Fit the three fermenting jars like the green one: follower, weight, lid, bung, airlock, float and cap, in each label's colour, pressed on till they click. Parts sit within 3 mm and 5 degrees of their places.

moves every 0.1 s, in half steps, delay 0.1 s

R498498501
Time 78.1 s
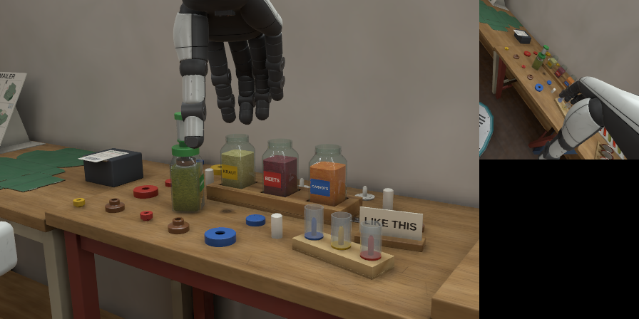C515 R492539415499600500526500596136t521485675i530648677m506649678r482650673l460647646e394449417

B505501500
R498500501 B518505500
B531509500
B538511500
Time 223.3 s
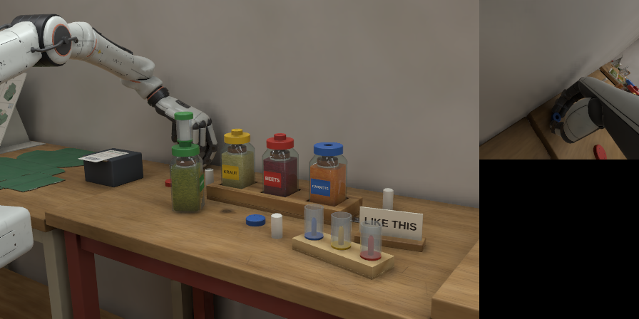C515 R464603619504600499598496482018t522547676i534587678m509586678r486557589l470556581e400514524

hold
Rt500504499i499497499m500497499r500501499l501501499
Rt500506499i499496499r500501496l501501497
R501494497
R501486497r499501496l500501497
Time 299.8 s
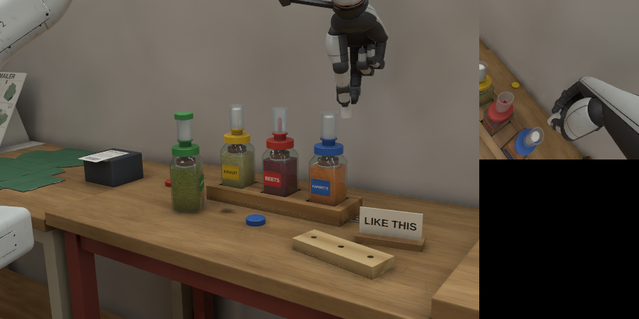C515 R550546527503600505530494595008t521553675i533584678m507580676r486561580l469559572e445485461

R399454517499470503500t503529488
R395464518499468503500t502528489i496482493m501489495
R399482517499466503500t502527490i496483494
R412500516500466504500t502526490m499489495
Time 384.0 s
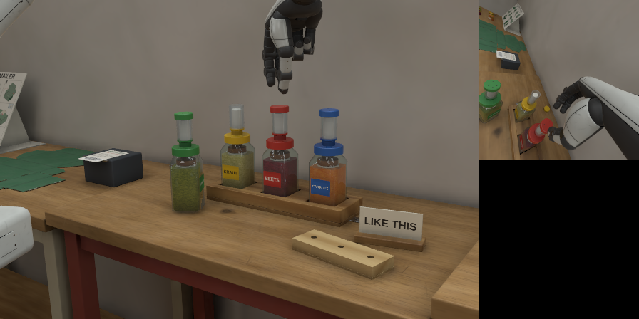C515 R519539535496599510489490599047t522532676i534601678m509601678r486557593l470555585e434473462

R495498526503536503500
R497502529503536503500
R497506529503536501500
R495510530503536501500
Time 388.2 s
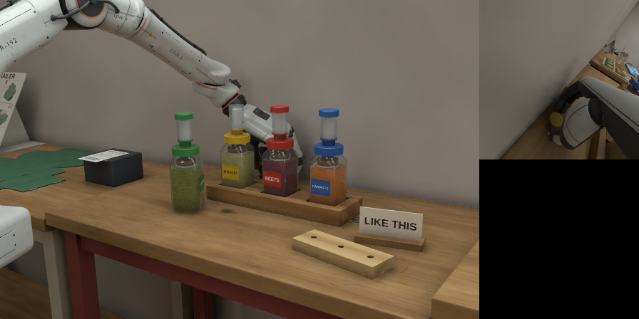C515 R518603583508598517594498465048t522532676i534601678m509600677r486557594l470555585e423496504

Rt500508500i500492500m500493501
R497504499t500501500i500499500m500501500
Rt500502500i500500499m500499500r500500498l500500498
Rt500501500i500500499m500499500r500501497l500501497
Ri500498500r500501497
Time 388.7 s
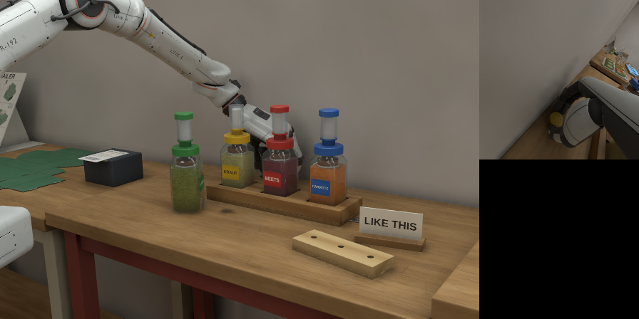C515 R518603583508598517594498465042t522535676i534597678m509598677r486557593l470555584e423497504

Rr500501497l500501498
hold
Rl500500499
hold
Rl501500499
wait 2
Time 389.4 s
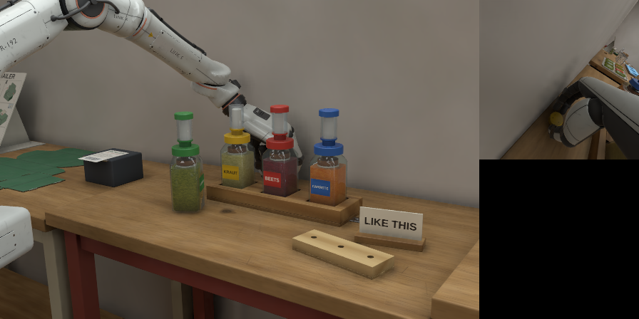C515 R518603583508598517594498465038t522537676i534596678m509597677r486558589l470557580e423497504

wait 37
R494504496
R487504490497500503500
R481504484493500505500t500501500
R479506480487502505500m500499500
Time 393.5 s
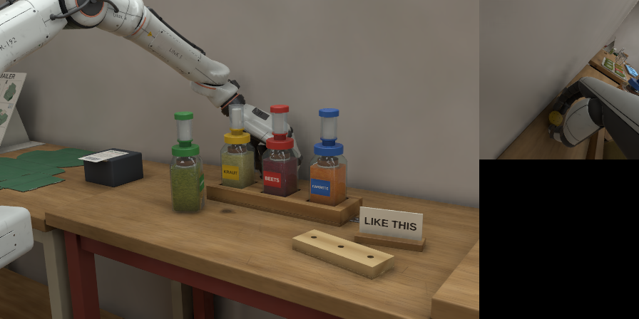C515 R517603582507598516594498466037t522537676i534596678m509596677r486558589l470557580e423496504

R479506480483502507500
R477506481482500509500i500499500
R480506482482500509500t499500500
R487504488487500505500
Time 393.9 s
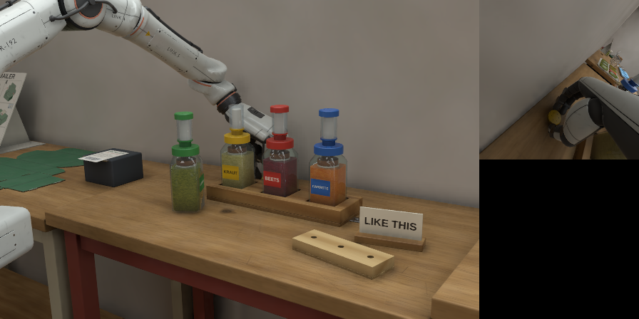C515 R513604578503600504594499465036t523539676i534596678m509595677r486558589l470557580e422497505

hold
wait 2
Rt498502500i499497500m500498500r499500498l500500499
Rt498503500r499501496l500501497
R496496495i500496499
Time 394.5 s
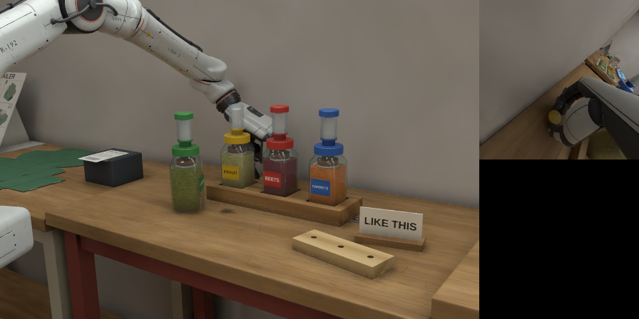C515 R512603577501600501594499465035t523539676i534596678m509595677r486558588l470557580e422498506

R498486494t498504499i500495499m500498500r500501496l500501497
R499466496t500504499r500501497l500501497
R499446498500498500500t501503499i500497499m500499500r500501498l501500499
R497422497500496500500r500500501
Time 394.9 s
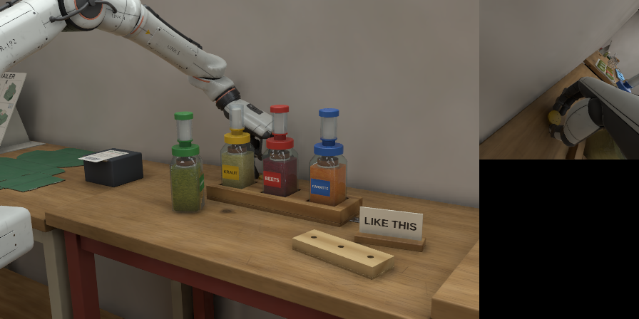C515 R512601577501600500594499465033t520539676i534595678m509593677r486559584l469558576e422496506

R494408491498494501500t502503500i499498500l501499502
R494396490500492500500i499497500
R492400486500490500500t501504500m500499500
R490400480500488500500t501504499i500496499l500500499
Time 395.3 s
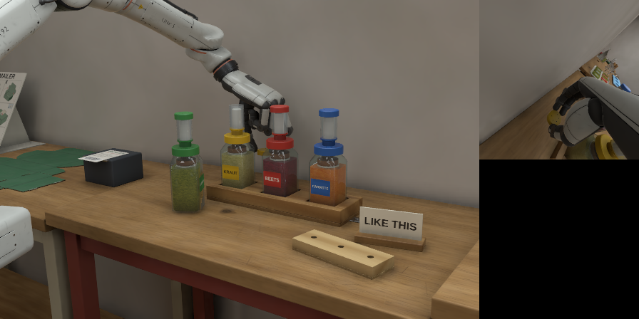C515 R511582576501600500595499470034t522539677i534595678m509593677r486559585l470557577e418486501

R486400476498486501500t501505499i500496499m500498500r500500499
R481402469498484501500t501506499i499495499r500501499
R477408464500480500500t501507498i499495499r500501498l501501499
R472416453500476500500l501501498
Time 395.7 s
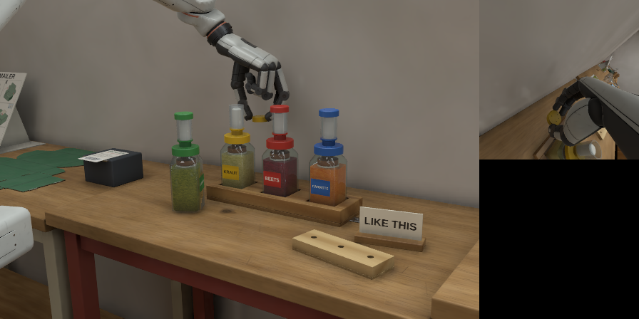C515 R508560571501600500598499480033t522539677i534594678m509592678r486559584l469557576e413473491

R466424442498472501500t501507499r500501498
R462444438498468501500t501506499m500498499
R464466437500466500500
R466494442501466502500
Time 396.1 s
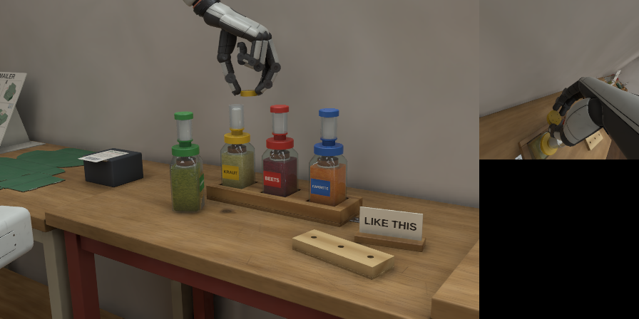C515 R501544560502600500600498502032t522540677i534594678m509592678r486560582l470558574e403459475

R471512449501468502500
R483522468498478501500
R492522486498490501500
R497516497
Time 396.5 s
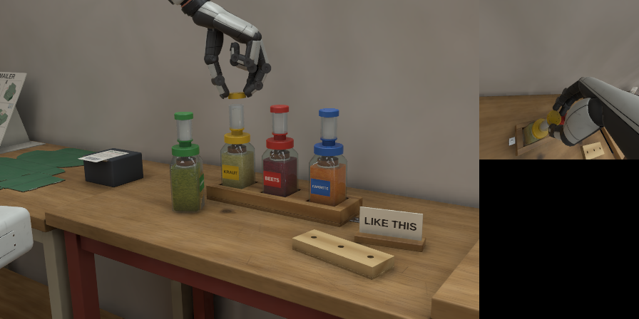C515 R496546550502600500597498524032t522539677i534594678m509591677r486560582l470558574e396453463

Rm500499500
Rt501505499i499496499m500500501r499500501l500500501
Rr499499501l500499501
R499498498502500499500m500499499r500499502l500499502
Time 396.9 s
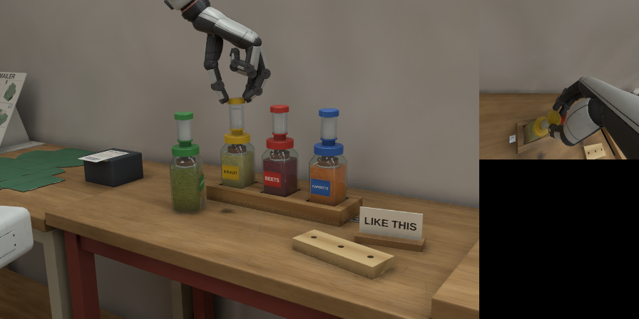C515 R495548550501600500597499525032t522539677i534594678m509592678r486560582l470558575e396453463

R498498494509500494500m500499499
R494498490515500490500
R491498489516498487500
R491500489516498485500
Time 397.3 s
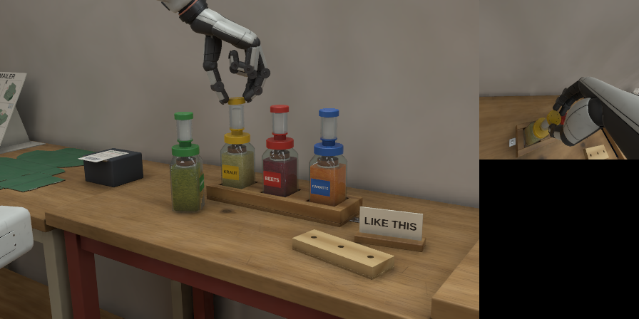C515 R495548549505600506597494525032t522539677i533595678m509592677r486559584l469557576e394451461

R494504490511500485500l501500500
R493506494507500486500
R496504501503500492500
R501502502
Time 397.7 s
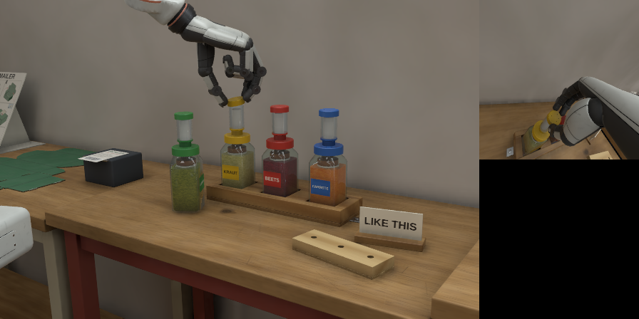C515 R494549548516598515595481525033t522539677i533595678m509592678r486559584l470557576e390450456

R507502501497500510500
R509504501494500522500
R509504501494500524500
R506504500495500519500t501506499i500495499
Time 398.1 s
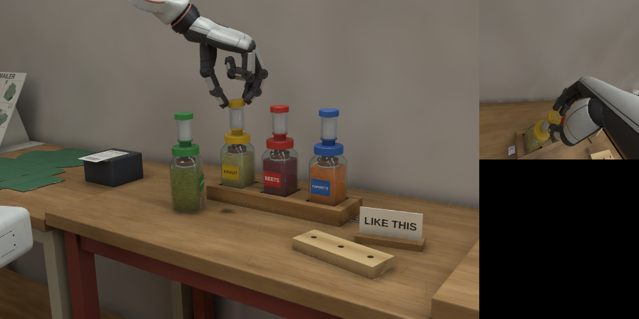C515 R495550548509599513596488525033t522539677i533594678m509592678r486559584l470557576e392450458

R502504499496500512500t501505499
Ri500496499
R499500498501500502500
Ri499495499
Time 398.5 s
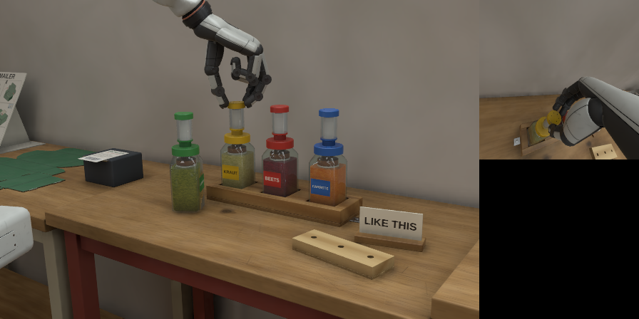C515 R495551549499599510597498525033t522539677i534594678m509592677r486559584l470557576e395452460

Ri499496499
hold
Rt500502500i500498500
Rt500499500i501500500
Ri500501500m500501500
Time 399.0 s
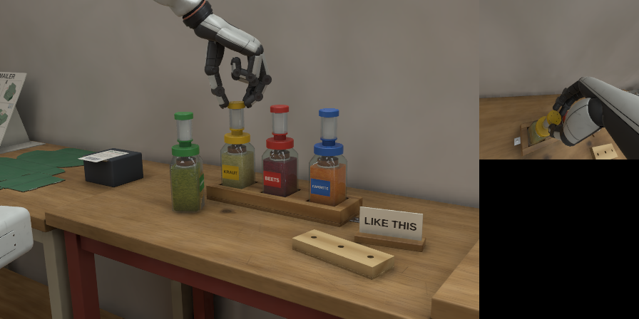C515 R495551549499599510597499525033t522539677i534595678m509592677r486559584l470557576e395452460

Rt500498500i500502500m500502500
Rt500498500i500503500m500503500
Rt500497500i500504500m500504500
Rt500497500m500505500r500499502l500499502
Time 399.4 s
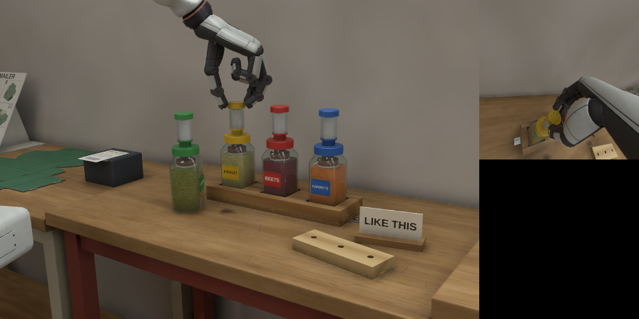C515 R495551548499599510597499525038t522537677i534597678m509594677r486559584l470557576e395452460

Rm500504500r500498504l501498504
Ri499500500r500497505l501497504
Rr500498504l501498504
R497492499499500498500t499499500r500500503l500500503
